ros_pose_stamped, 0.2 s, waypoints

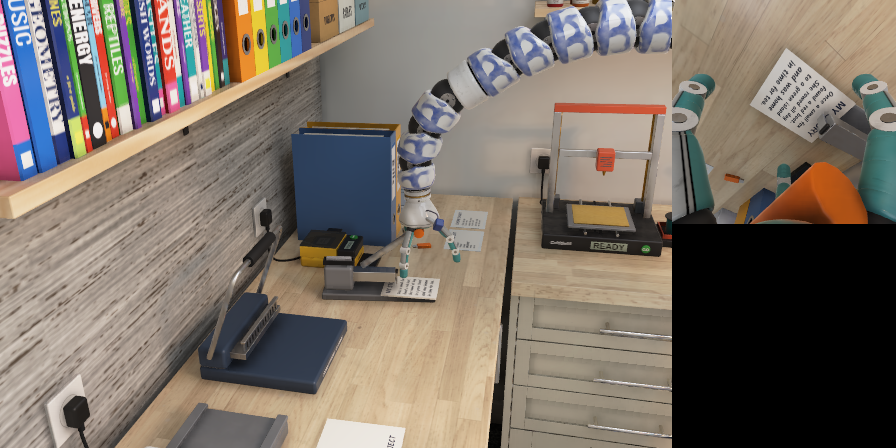R 796 -317 96, -7 -1 -100, 99 14 -7, 142, tips 0 -80 147, 69 40 147, -70 40 146. Camera 579 1130 786, 26 -89 -38, -96 -27 -4
pose: {position: {x: 0.7964, y: -0.3169, z: 0.0964}, orientation: {x: -0.657, y: -0.753, z: 0.026, w: 0.024}}
gripper: {position: 0.1421}
thumb: {thumb_x: 0.0000, thumb_y: -0.0800, thumb_z: 0.1466}
index: {index_x: 0.0689, index_y: 0.0396, index_z: 0.1469}
middle: {middle_x: -0.0697, middle_y: 0.0400, middle_z: 0.1465}

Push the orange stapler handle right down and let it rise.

pose: {position: {x: 0.7812, y: -0.3186, z: 0.0632}, orientation: {x: -0.657, y: -0.754, z: 0.014, w: 0.012}}
gripper: {position: 0.1419}
index: {index_x: 0.0686, index_y: 0.0394, index_z: 0.1470}
middle: {middle_x: -0.0697, middle_y: 0.0397, middle_z: 0.1472}
